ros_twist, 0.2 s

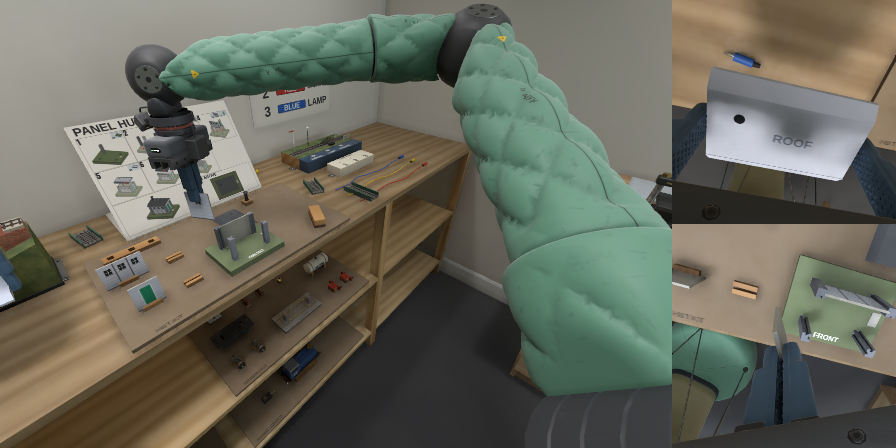R 722 -55 198, -5 -2 -100, 73 -69 -2, 2. L 628 274 160, -16 -5 -98, 31 -95 0, 105. Camera 139 -41 481, 72 -41 -56, -49 -87 1

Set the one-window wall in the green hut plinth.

right_twist: {linear: {x: 0.050, y: -0.103, z: -0.100}, angular: {x: -0.10, y: 0.02, z: -1.40}}
right_gripper: {position: 0.000}
left_twist: {linear: {x: 0.002, y: -0.002, z: -0.001}, angular: {x: 0.00, y: 0.00, z: 0.00}}
left_gripper: {position: 0.095}
